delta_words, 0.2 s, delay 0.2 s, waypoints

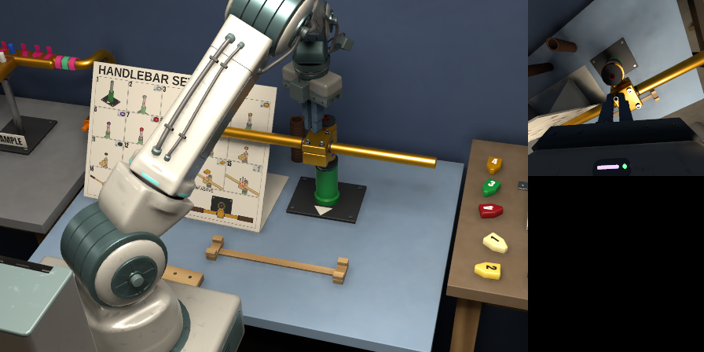R 43 854 1214, 1 100 1, 71 0 -70, 9. Base. Camera 1860, -4 63 78, 100 6 0

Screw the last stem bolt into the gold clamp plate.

R down 2 near 2 cw 56 close 8 B500500500
